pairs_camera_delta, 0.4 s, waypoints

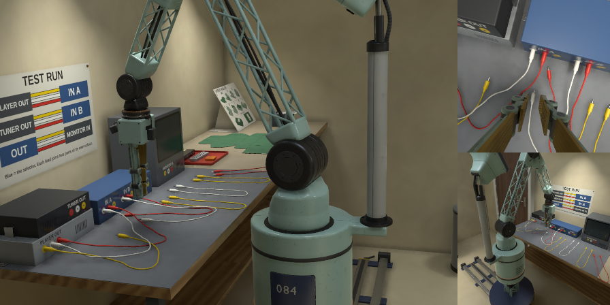R -290 121 1862, 1 97 24, 22 -24 95, 26. Base. Camera 1434, -5 -97 -23

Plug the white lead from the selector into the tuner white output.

position x=+18 y=+63 z=+11 rotation rx=-0.5 ry=+1.2 rz=-0.1 | base forward=+0 left=+0 turn_left=+0.0
